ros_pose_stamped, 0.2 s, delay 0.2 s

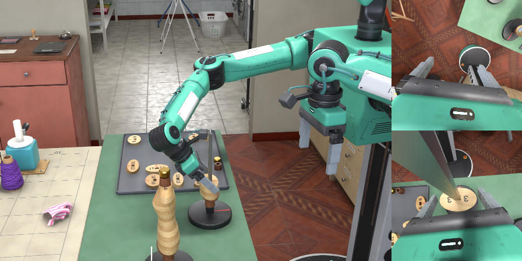R 555 37 957, -64 4 -76, 7 100 0, 100. L 431 417 1227, 0 0 -100, 0 -100 0, 110. Base. Camera 906 1199 1714, -23 -87 -44, -97 26 -1
right_pose: {position: {x: 0.5548, y: 0.0366, z: 0.9574}, orientation: {x: -0.035, y: -0.938, z: -0.010, w: 0.344}}
right_gripper: {position: 0.1000}
left_pose: {position: {x: 0.4310, y: 0.4170, z: 1.2272}, orientation: {x: 1.000, y: 0.000, z: -0.001, w: 0.001}}
left_gripper: {position: 0.1100}
base: {forward: 0.0000, left: 0.0000, turn_left: 0.000}

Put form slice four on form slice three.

right_pose: {position: {x: 0.5875, y: 0.0285, z: 0.9735}, orientation: {x: -0.066, y: -0.937, z: -0.021, w: 0.344}}
right_gripper: {position: 0.0650}
left_pose: {position: {x: 0.4311, y: 0.4171, z: 1.2271}, orientation: {x: 1.000, y: 0.000, z: -0.001, w: 0.000}}
base: {forward: -0.0001, left: 0.0000, turn_left: 0.000}
